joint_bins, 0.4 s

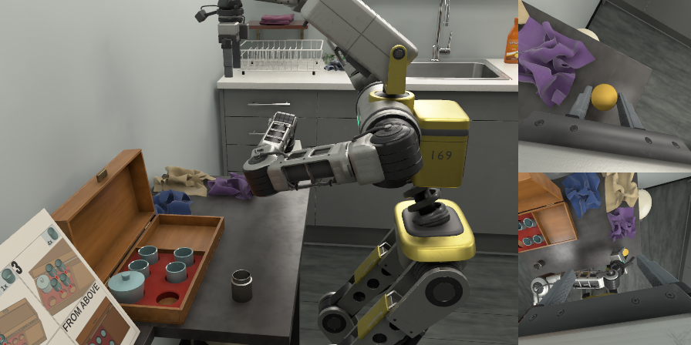R joints 148 22 -127 73 -38 100 -142, 439 -157 1180, 0 0 -100, 0 -100 0, 110. L joints 71 -13 -86 86 61 -72 21, 325 -245 842, 10 -44 -89, -97 -23 0, 45. Torso joints 336. Base. Camera 178 1212 1452, 13 -91 -38, -99 -13 -3

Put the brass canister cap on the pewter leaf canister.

128 128 128 128 128 128 128 255 129 179 137 184 134 119 129 81 128 128 128 128
